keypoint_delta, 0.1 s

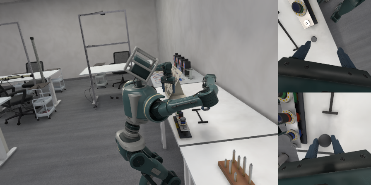R 400 590 1274, -13 99 3, 95 12 28, 38. L 184 535 1541, 0 100 0, -81 0 59, 80. Base. Camera 747, -3 32 95, 99 11 0

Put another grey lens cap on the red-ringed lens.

R464501509500497496470496515 L500500500 B500500500
